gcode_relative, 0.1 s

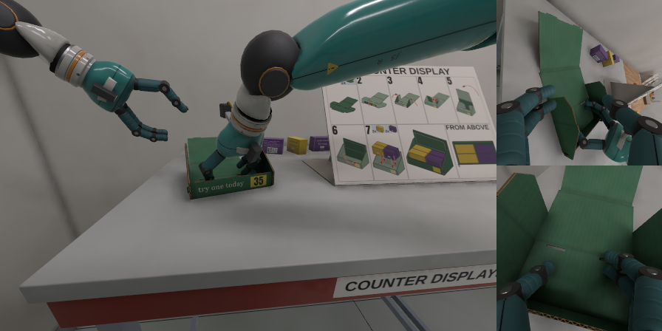R 537 100 23, 50 38 -78, 68 -73 9, 69, tips 0 -43 146, 12 43 147, -12 42 147. L 564 236 134, 59 -58 -56, 0 -70 72, 66, tips 0 42 146, 12 -41 146, -12 -41 147. Base. Head 7 19. Camera 193 11 158, 94 11 -32, 12 -99 0

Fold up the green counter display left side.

T1 G91 G1 X0.0 Y0.0 Z0.0 A0.0 B0.0 C0.0 S75.6
T2 G91 G1 X17.5 Y-0.6 Z-1.7 A4.8 B-3.9 C-5.0 S65.7
